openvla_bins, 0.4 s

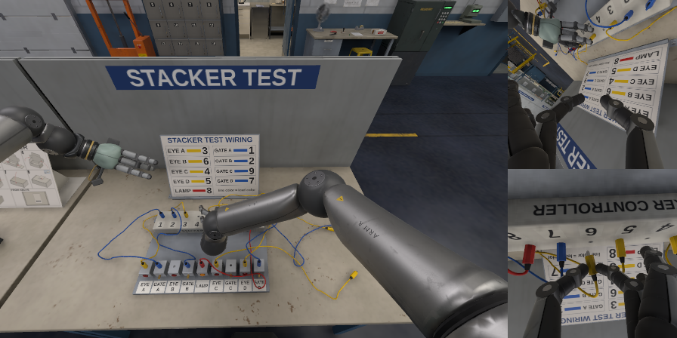R -133 173 798, -8 -15 98, -100 5 -7, 9, tips 0 -15 145, 23 78 145, 0 12 146, -23 78 145. L -362 -5 674, 72 31 62, -62 -9 78, 23, tips 0 21 145, 23 -102 129, 0 -19 147, -23 -99 133. Base. Head 0 45. Camera 790, 0 -70 -71

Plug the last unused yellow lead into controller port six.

127 127 129 128 126 130 1 128 128 128 128 128 128 128 128 128 128 128 128 128 128 128 128 128 128 46 128 128 128 128 128 128 128 128 128 128 128 128 128 128 128 128 128
